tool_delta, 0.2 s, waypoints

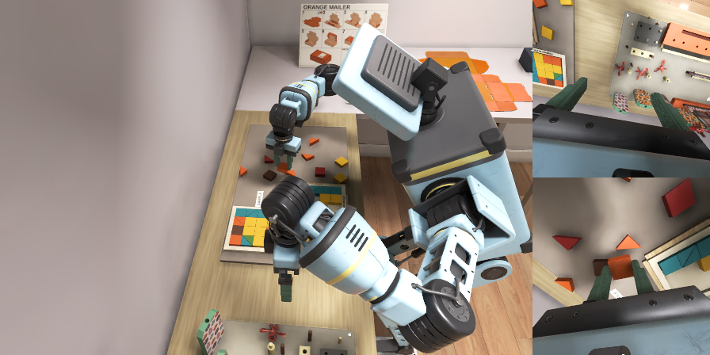R 19 950 1018, -1 100 0, 89 1 -45, 35. L 15 706 440, 0 100 0, -11 0 -99, 110. Base. Camera 1831, -3 70 71, 100 4 0

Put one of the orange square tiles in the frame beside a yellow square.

R484552500499499491491 L500500500
